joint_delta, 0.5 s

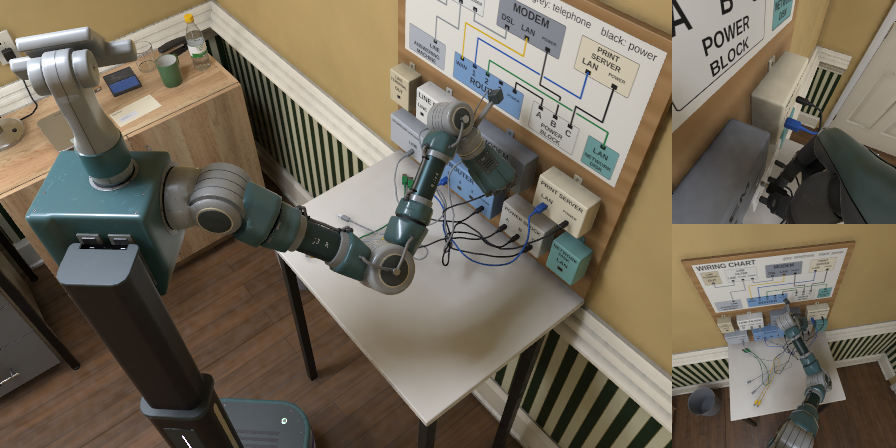R joints -2 52 40 94 8 -110 107, 323 -695 262, 37 -22 -90, -74 -66 -14, 0, tips 17 35 125, 16 56 126, 7 45 62, -10 43 56, -22 41 51. Torso joints 867. Base. Camera -626 -485 1248, 64 11 -76, 8 -99 -8

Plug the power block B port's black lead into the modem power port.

R506500491494499503503499t500512497i502488496m500500500r500500500l500500500 B500500500
